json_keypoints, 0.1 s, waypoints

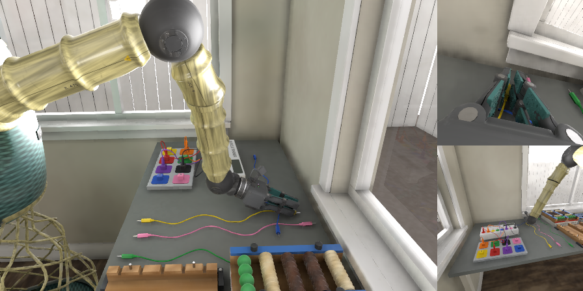R 868 -345 30, 83 -43 -36, -46 -89 0, 11. Camera 391 -962 574, 34 85 -41, 93 -38 -2
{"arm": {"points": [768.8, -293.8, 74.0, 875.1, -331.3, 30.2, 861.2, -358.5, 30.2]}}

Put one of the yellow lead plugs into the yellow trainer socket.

{"arm": {"points": [769.4, -292.7, 73.7, 877.8, -326.6, 29.8, 858.9, -362.7, 29.8]}}
